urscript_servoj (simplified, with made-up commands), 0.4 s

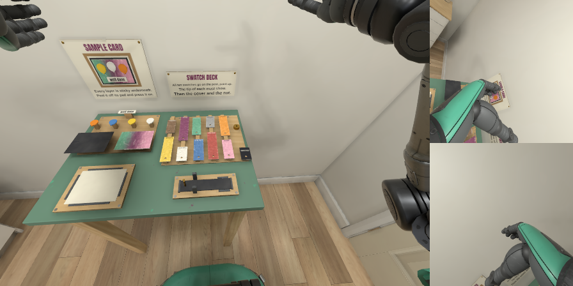R joints 52 40 -12 141 27 -74 118, 502 -129 1256, 63 78 -4, 78 -62 11, 96, tips 15 -12 123, 21 106 124, 4 106 125, -13 107 122, -28 104 102. L joints 14 133 29 143 -123 69 25, 486 205 1234, 94 -35 -5, -32 -91 27, 96, tips 15 12 123, 21 -106 124, 4 -106 125, -13 -107 122, -28 -104 102. Torso joints 207. Base. Head -5 38. Camera 158 -7 1254, 67 -7 -74, -8 -100 1
right: servoj([0.9158, 0.6928, -0.2043, 2.4535, 0.4666, -1.2880, 2.0652])
right: rq_move(0)
right: set_thumb([0.015, -0.012, 0.123])
right: set_index([0.021, 0.106, 0.124])
right: set_middle([0.004, 0.106, 0.125])
right: set_ring([-0.013, 0.107, 0.122])
right: set_little([-0.028, 0.104, 0.102])
left: servoj([0.2439, 2.3186, 0.5040, 2.4986, -2.1437, 1.1992, 0.4305])
left: rq_move(0)
left: set_thumb([0.015, 0.012, 0.123])
left: set_index([0.021, -0.106, 0.124])
left: set_middle([0.004, -0.106, 0.125])
left: set_ring([-0.013, -0.107, 0.122])
left: set_little([-0.028, -0.104, 0.102])
set_torso([0.207])
set_base([0.000, 0.000, 0.0000])
set_head([-0.0847, 0.6658])

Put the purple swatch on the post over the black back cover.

right: servoj([0.8944, 0.7011, -0.1845, 2.4471, 0.4784, -1.2679, 2.0587])
left: servoj([0.2200, 2.3449, 0.5244, 2.4863, -2.1377, 1.1998, 0.4440])
set_base([0.004, -0.006, -0.0218])
